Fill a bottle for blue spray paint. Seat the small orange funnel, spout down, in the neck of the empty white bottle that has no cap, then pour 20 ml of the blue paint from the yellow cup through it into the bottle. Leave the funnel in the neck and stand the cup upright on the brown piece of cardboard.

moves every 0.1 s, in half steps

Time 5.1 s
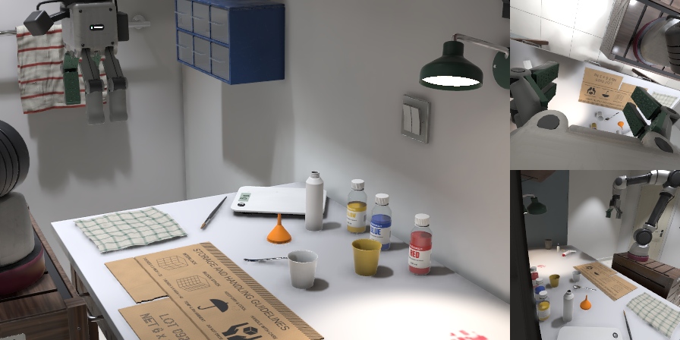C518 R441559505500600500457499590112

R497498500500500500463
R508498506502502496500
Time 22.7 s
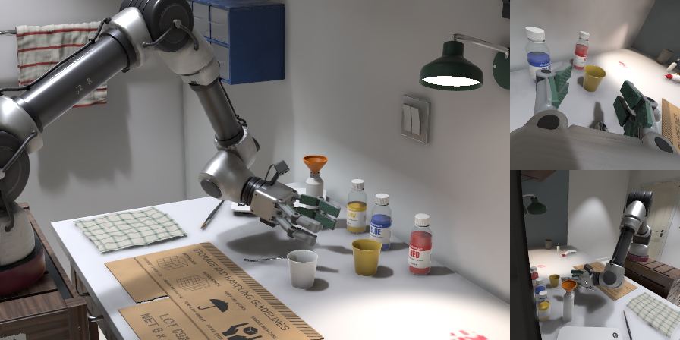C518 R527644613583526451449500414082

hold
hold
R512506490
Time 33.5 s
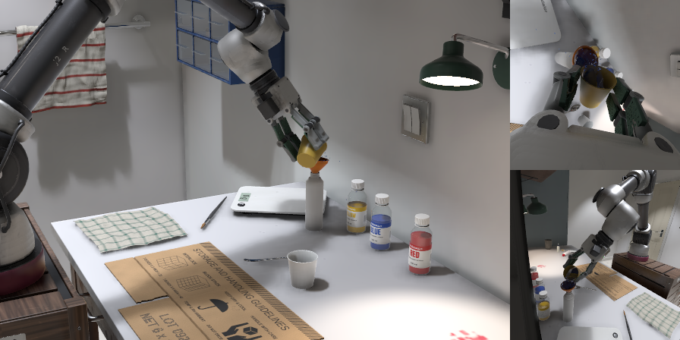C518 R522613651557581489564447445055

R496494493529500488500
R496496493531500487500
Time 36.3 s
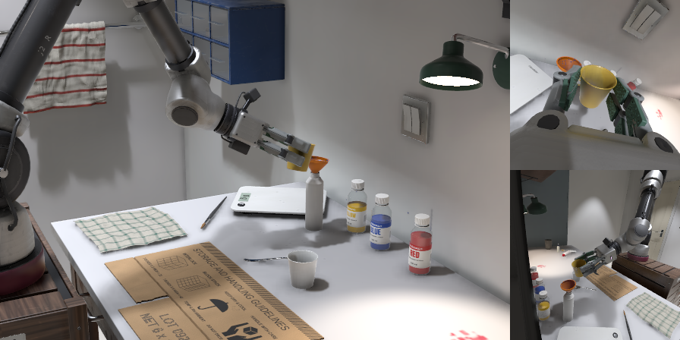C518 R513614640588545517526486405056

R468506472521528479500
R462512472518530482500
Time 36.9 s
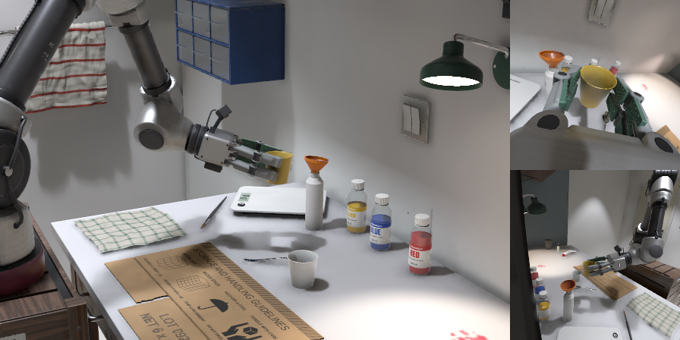C518 R501619632595530491492497400056

R430534470500542497500
R420540465500540497500
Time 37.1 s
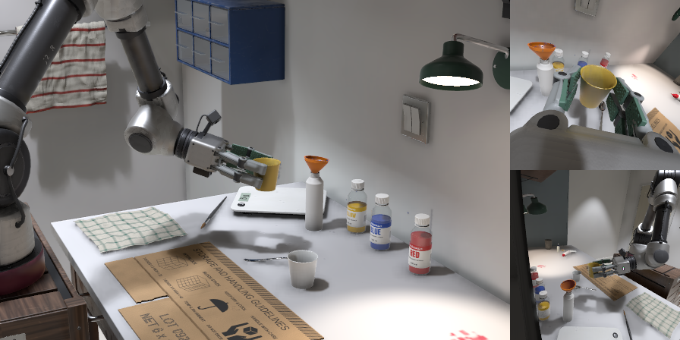C518 R494622630593529478478497403056

R410548459500540497500
R403552454500540497500
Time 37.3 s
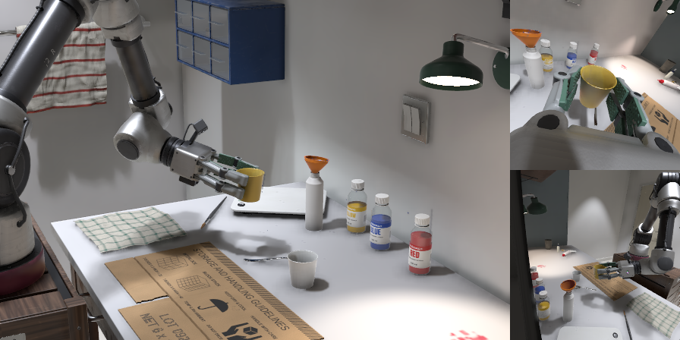C518 R485627627590528466465498406056

R400552451500542497500
R403552451500542497500
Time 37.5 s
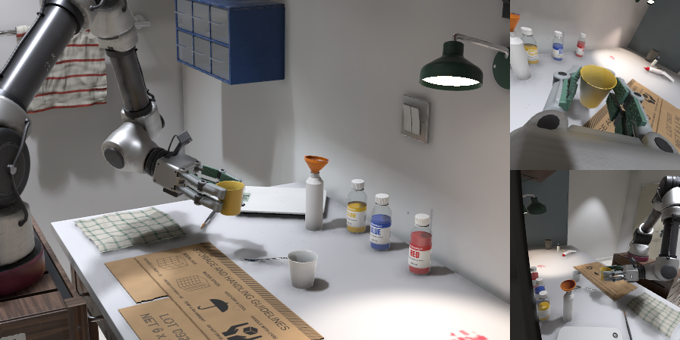C518 R475632622585527455453499412056

R410558456500540497500
R422564461502536499500
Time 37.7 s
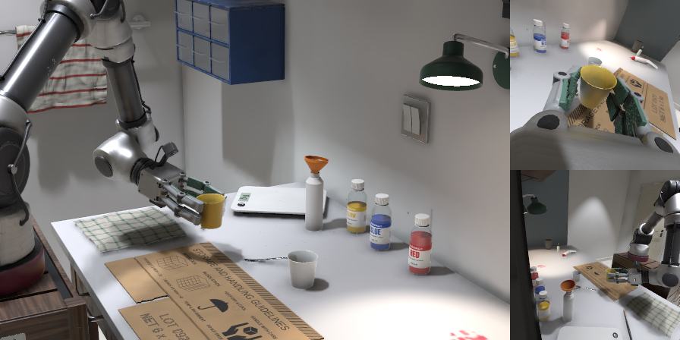C518 R466637618579526444442500419055

R448566473500524500500
R474562485
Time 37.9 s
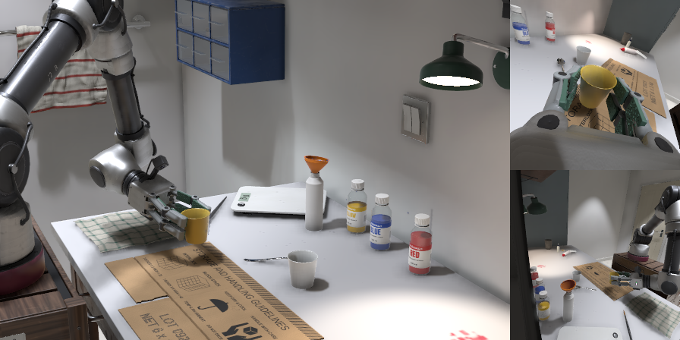C518 R461642616574525438435501424055

R492550494
R497534497501502502500
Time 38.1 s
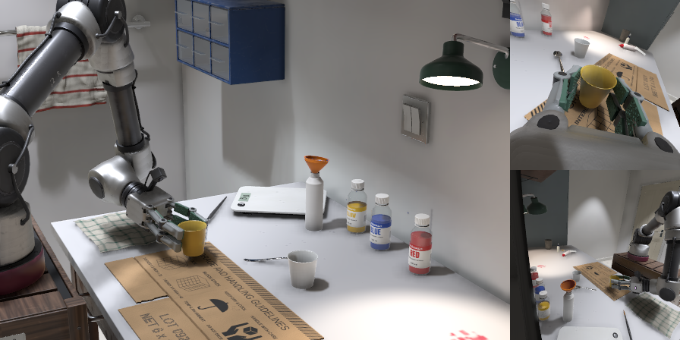C518 R460650615573525436434500425055

R499518498501502502500
hold
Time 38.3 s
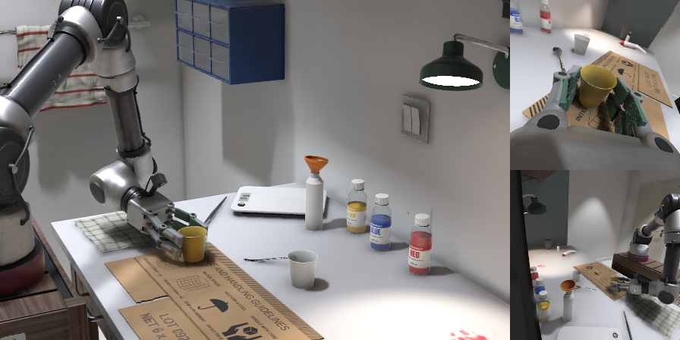C518 R460652615572525435433500426055

hold
hold
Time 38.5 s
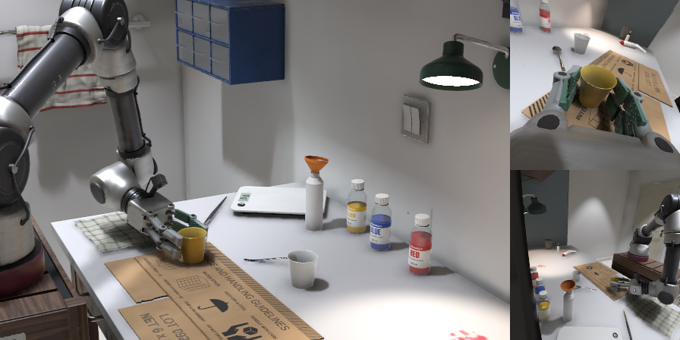C518 R459652615572526435433500426055

R500498497
R500502497
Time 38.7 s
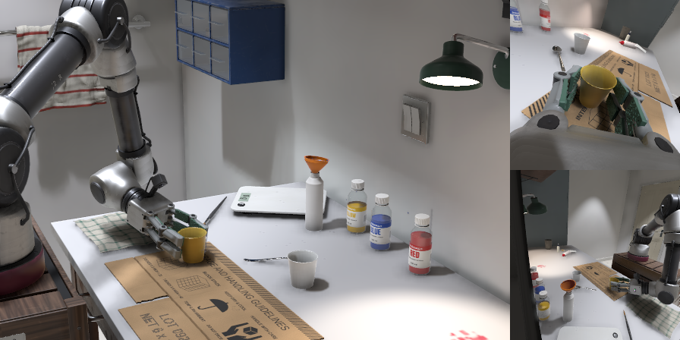C518 R460652615572526435433500426055

R499506498
R499508498
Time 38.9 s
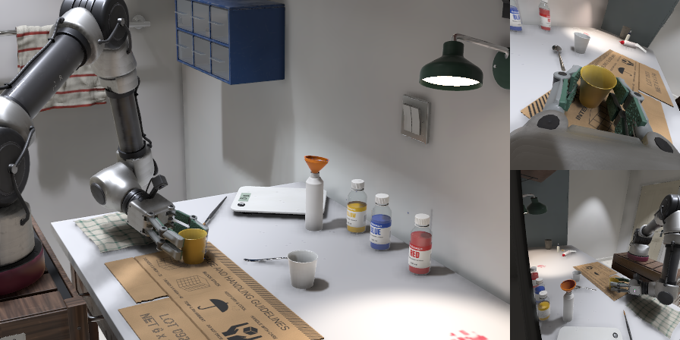C518 R460653615572526435433500426055

R499508498
R499496498
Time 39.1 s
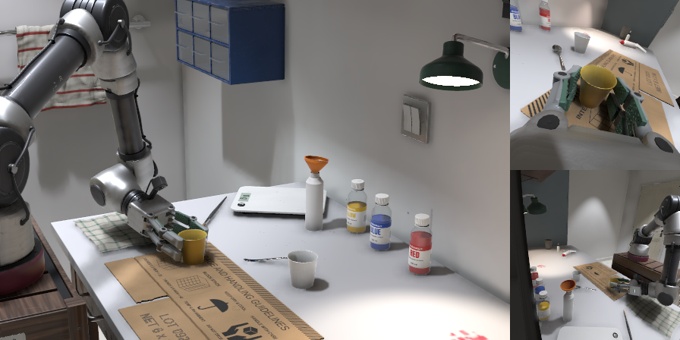C518 R460654615572525435433500426056

R499496498
hold
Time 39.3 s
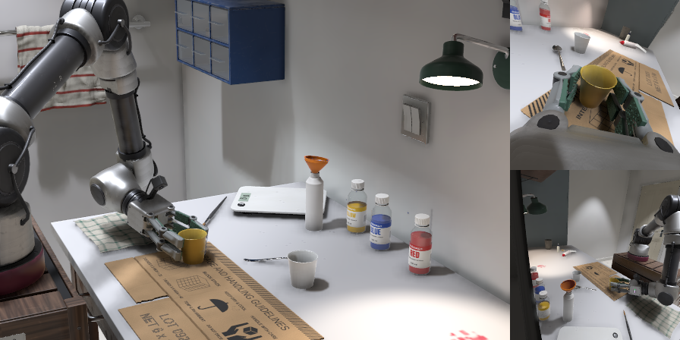C518 R460653615572525435433500426056

hold
hold
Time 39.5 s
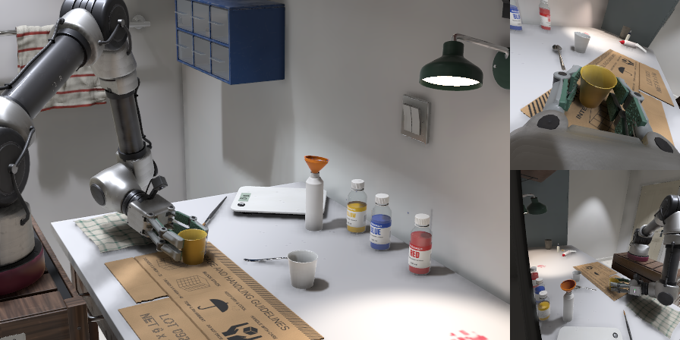C518 R460654615572526435433500426055

hold
R499498498500500500526
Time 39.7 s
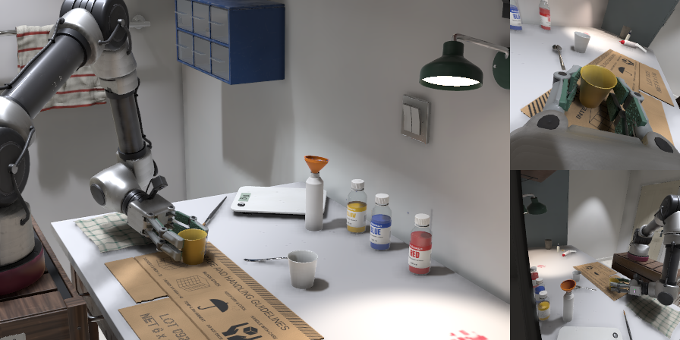C518 R460653615572526435433500426055

hold
hold
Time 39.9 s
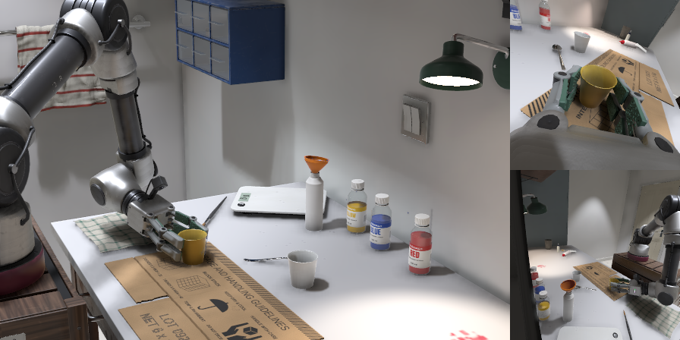C518 R459654615572526435433500426055

R500496497
hold
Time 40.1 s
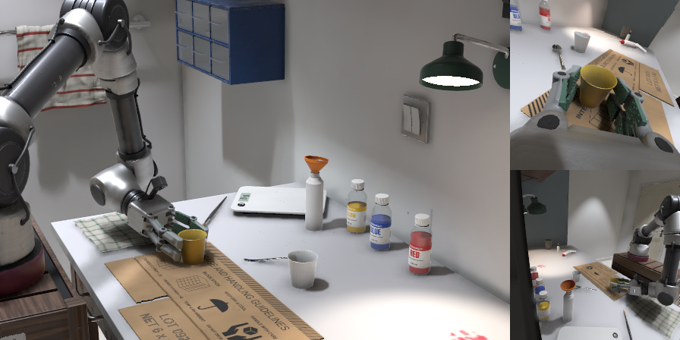C518 R460654615572526435433500426063

hold
hold
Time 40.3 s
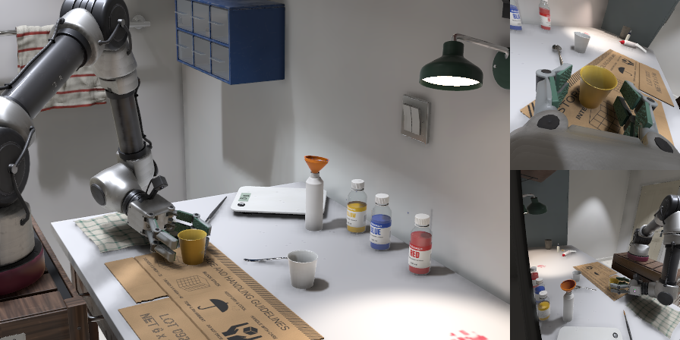C518 R460653615572526435433500426082

hold
hold
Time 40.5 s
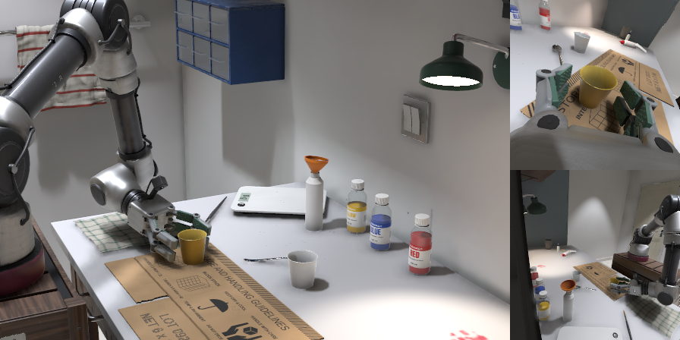C518 R460653615572526435433500426082

hold
R487492509
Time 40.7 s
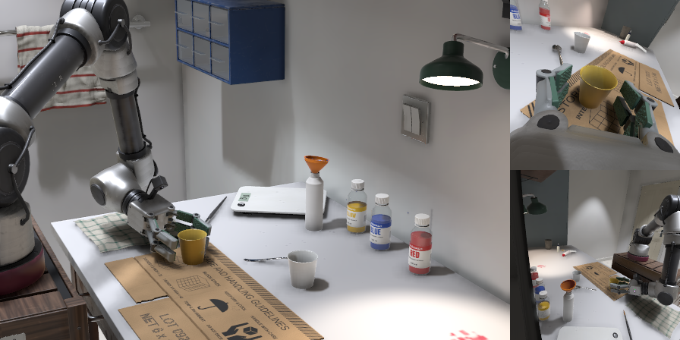C518 R460653615572526435433500426082

R473482521
R460464534
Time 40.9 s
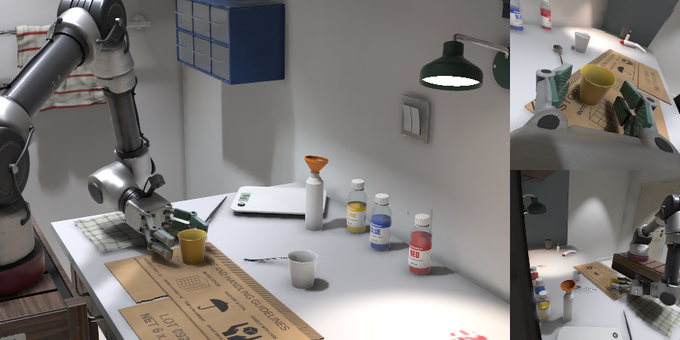C518 R457652617572526435433500426082

R456446538
R459430535
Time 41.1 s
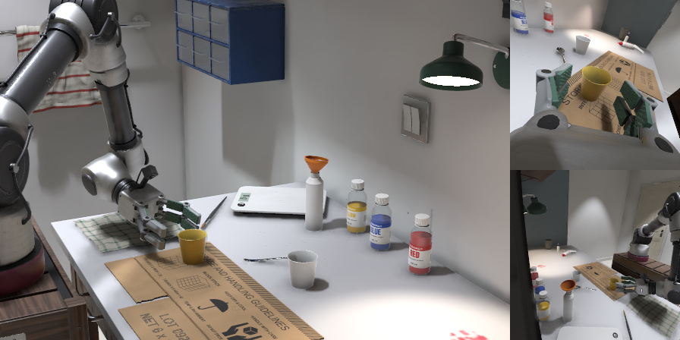C518 R454649620572526435433500426082

R467426526
R477438517
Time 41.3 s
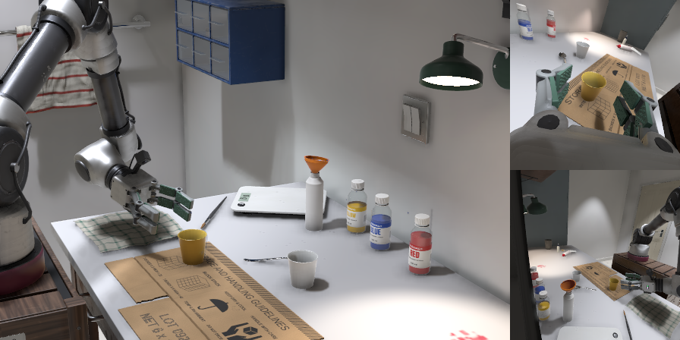C518 R450642623572526435433500426082

R485454510
R493476504
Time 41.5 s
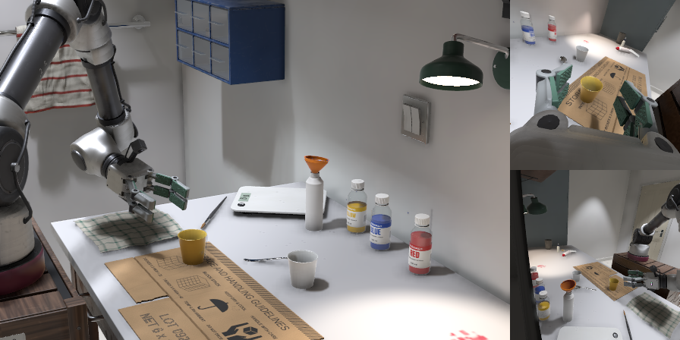C518 R448637625572526435433500426082

R497488500
hold
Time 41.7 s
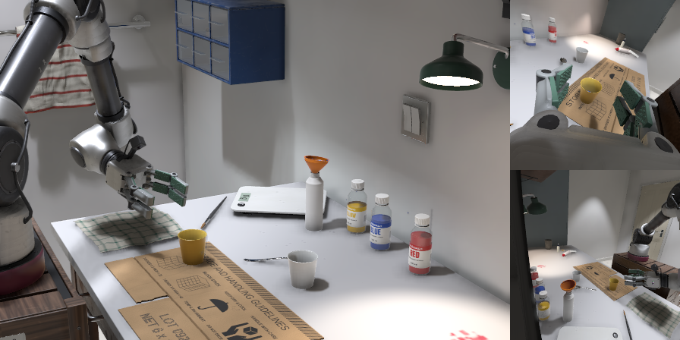C518 R448635626572526435433500426082

hold
hold
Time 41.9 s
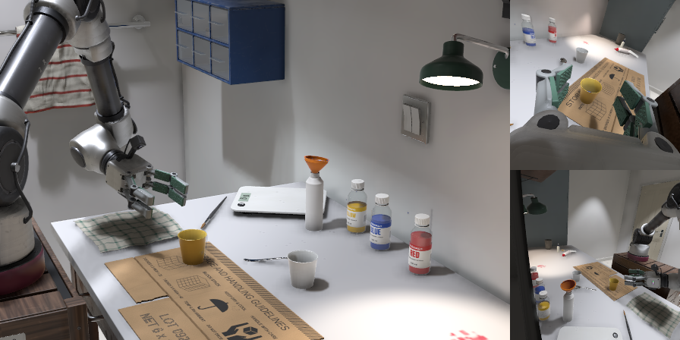C518 R448635626572526435433500426082

hold
hold
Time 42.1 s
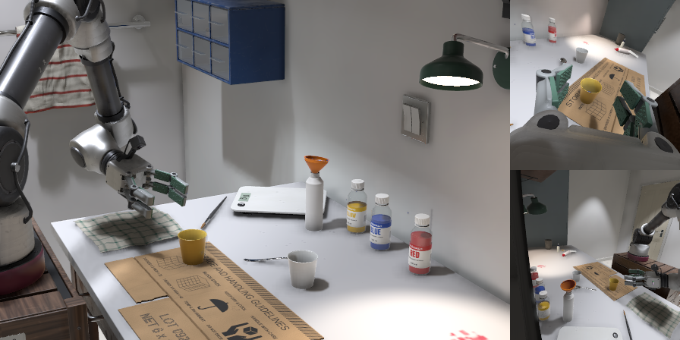C518 R448635626572526435433500426082

R499498496
hold
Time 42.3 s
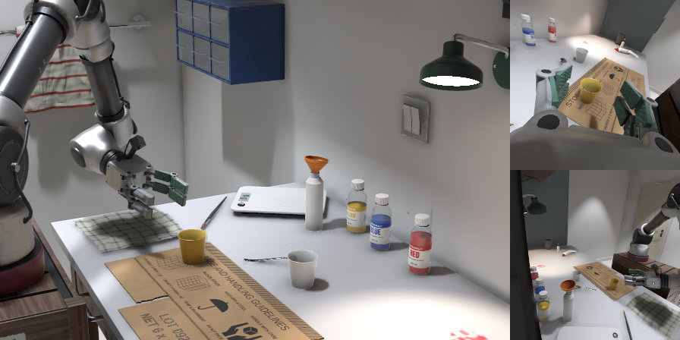C518 R448635626572526435433500426082

hold
hold
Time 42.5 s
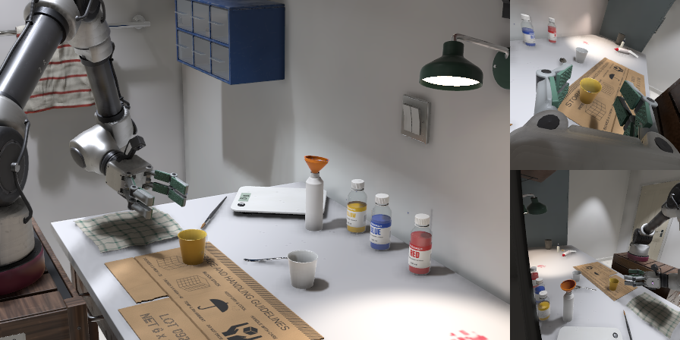C518 R448635625572526435433500426082

hold
hold
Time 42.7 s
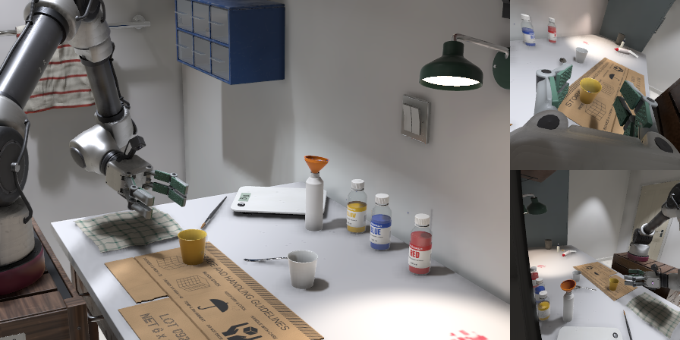C518 R448635625572526435433500426082

hold
hold
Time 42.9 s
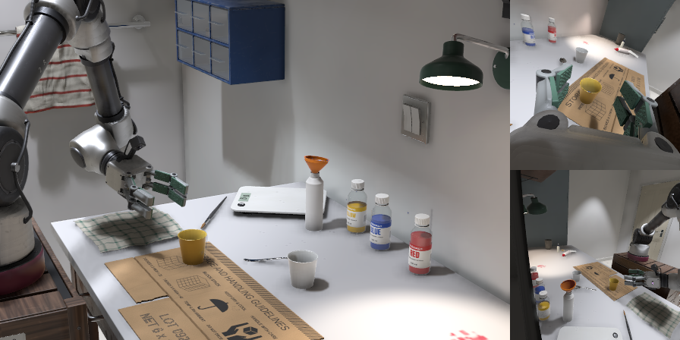C518 R448635625572526435433500426082

hold
hold
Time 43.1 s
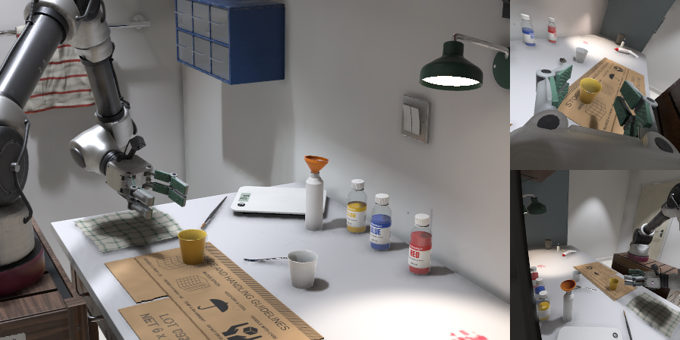C518 R448635625572526435433500426082

hold
hold
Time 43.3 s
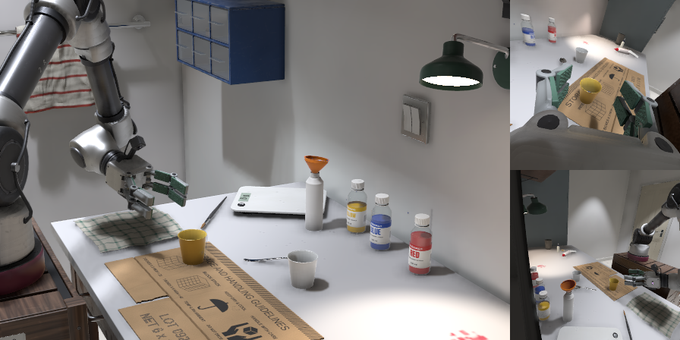C518 R448635625572526435433500426082

hold
hold
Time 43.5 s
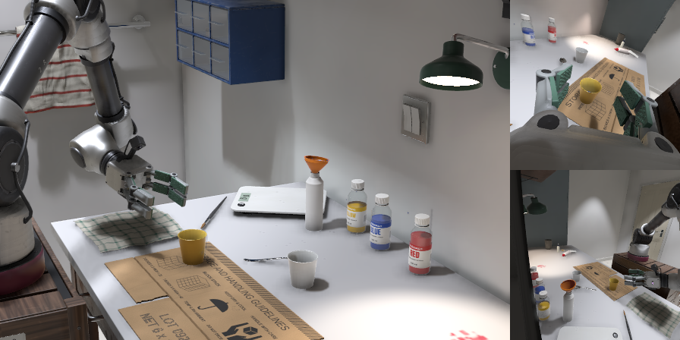C518 R448635625572526435433500426082

hold
hold
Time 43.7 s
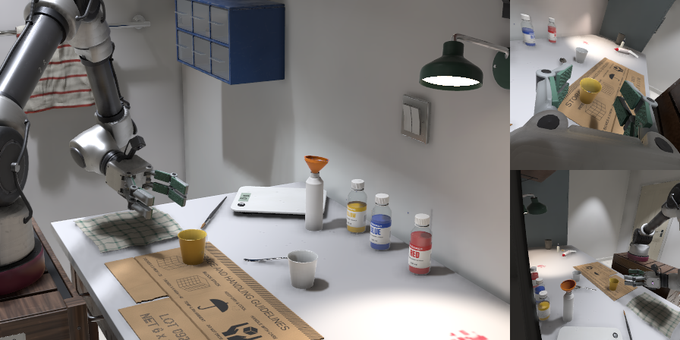C518 R448635625572526435433500426082

done
